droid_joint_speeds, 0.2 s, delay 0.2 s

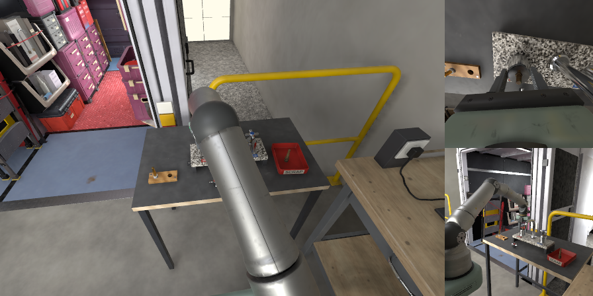R joints -21 53 -20 68 18 62 168, 683 114 112, 0 0 -100, 20 -98 0, 50. Torso joints 541. Base. Head -8 44. Camera 14 138 736, 71 -11 -70, -15 -99 0

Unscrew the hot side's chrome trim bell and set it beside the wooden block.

[0.25, -0.05, 0.46, 0.00, -0.41, -0.03, -1.98, 0.64, 0.000, 0.000, 0.000, 0.00, 0.00, 0.00]
